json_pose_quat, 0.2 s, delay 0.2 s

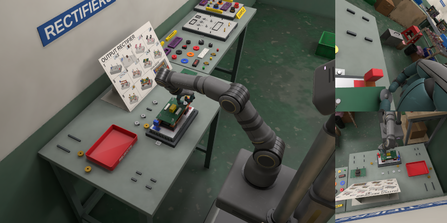R 472 -116 103, 0 0 -100, -70 -71 0, 8, tips 15 24 91, 15 52 92, 6 38 53. Base. Camera 65 777 1032, 35 -62 -71, -87 -49 0
{"arm": {"position": [0.472, -0.116, 0.103], "rotation": [0.000, -0.925, 0.379, 0.002], "gripper": 0.008, "thumb": [0.015, 0.024, 0.091], "index": [0.015, 0.052, 0.092], "middle": [0.006, 0.038, 0.053]}, "base": [0.000, 0.000, 0.000]}

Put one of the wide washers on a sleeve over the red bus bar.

{"arm": {"position": [0.472, -0.116, 0.096], "rotation": [0.000, -0.925, 0.379, 0.001], "gripper": 0.000, "thumb": [0.015, 0.030, 0.088], "index": [0.016, 0.044, 0.088]}}
